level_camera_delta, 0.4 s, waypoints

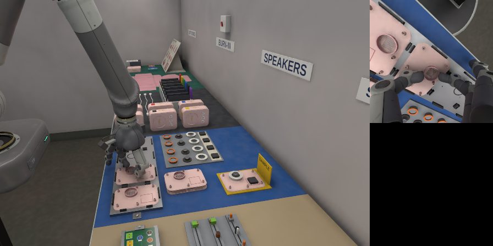R -194 482 695, -4 100 4, -72 -6 69, 30, tips 0 -28 158, 30 97 175, 0 25 160, -30 98 175. Base. Camera 1307, -1 41 91, 100 2 0

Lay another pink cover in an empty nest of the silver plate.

R500505501500501500497t500500501i500501500m500499500r500500500 B500500500
